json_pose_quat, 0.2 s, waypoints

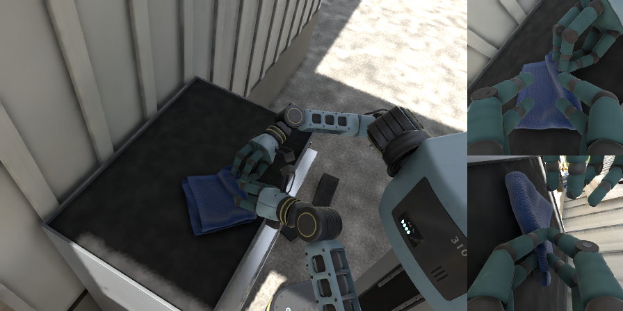R 381 -331 54, 80 54 -27, 37 -9 92, 0, tips 19 -3 131, 19 6 133, -19 6 131, -19 -13 130. L 394 -256 100, 33 -77 -55, -87 -2 -49, 28, tips 19 22 131, 19 -22 131, -19 -22 131, -19 22 131. Camera 618 143 793, -25 -57 -78, -95 28 10
{"right": {"position": [0.381, -0.331, 0.054], "rotation": [0.204, 0.468, 0.644, 0.569], "gripper": 0.000, "thumb": [0.019, -0.003, 0.131], "index": [0.019, 0.006, 0.133], "middle": [-0.019, 0.006, 0.131], "ring": [-0.019, -0.013, 0.130]}, "left": {"position": [0.394, -0.256, 0.100], "rotation": [0.128, 0.550, -0.687, 0.458], "gripper": 0.028, "thumb": [0.019, 0.022, 0.131], "index": [0.019, -0.022, 0.131], "middle": [-0.019, -0.022, 0.131], "ring": [-0.019, 0.022, 0.131]}}

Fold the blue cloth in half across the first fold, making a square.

{"right": {"position": [0.381, -0.331, 0.055], "thumb": [0.019, 0.026, 0.110], "index": [0.019, -0.039, 0.092], "middle": [-0.019, -0.034, 0.096], "ring": [-0.019, 0.026, 0.101]}, "left": {"position": [0.396, -0.256, 0.100], "rotation": [0.135, 0.552, -0.685, 0.456], "gripper": 0.025, "thumb": [0.019, 0.020, 0.131], "index": [0.019, -0.019, 0.131], "middle": [-0.019, -0.020, 0.131], "ring": [-0.019, 0.020, 0.131]}}
